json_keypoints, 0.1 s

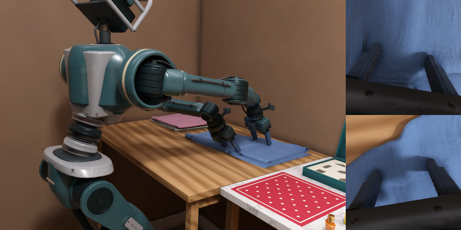R 697 -197 780, 42 -4 -91, -13 -99 -1, 70. L 513 -171 780, 61 -8 -79, -14 -99 0, 69. Base. Camera -562 -1023 1227, 64 73 -23, 75 -66 2
{"right": {"points": [646.3, -191.8, 888.7, 702.6, -152.5, 780.5, 690.5, -241.8, 779.3]}, "left": {"points": [440.6, -161.5, 874.5, 507.4, -215.2, 779.5, 519.5, -127.3, 779.8]}, "base": [0.0, 0.0, 0.000]}

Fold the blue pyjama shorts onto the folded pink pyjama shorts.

{"right": {"points": [647.7, -192.6, 882.8, 703.8, -153.2, 774.5, 691.6, -242.8, 773.3]}, "left": {"points": [441.4, -161.9, 868.1, 507.5, -215.6, 772.5, 519.7, -127.0, 772.9]}}
